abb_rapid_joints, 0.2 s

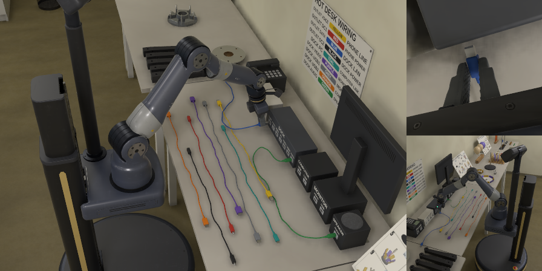R joints -18 49 71 -6 48 21, 619 165 41, 23 0 -97, 0 -100 0, 14. Torso joints 383. Base. Camera -40 -1261 1280, 21 73 -65, 97 -26 2
MoveAbsJ [-18.0,48.9,70.6,-5.8,47.7,21.5], vmax, fine, tool0;
g_MoveTo 14.4;
Set_torso [383.4];
Set_base [0.0,0.0,0.0];

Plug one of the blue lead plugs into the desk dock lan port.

MoveAbsJ [-17.5,48.9,70.7,-4.2,47.2,20.2], vmax, fine, tool0;
g_MoveTo 0.2;
Set_base [0.2,0.0,0.0];
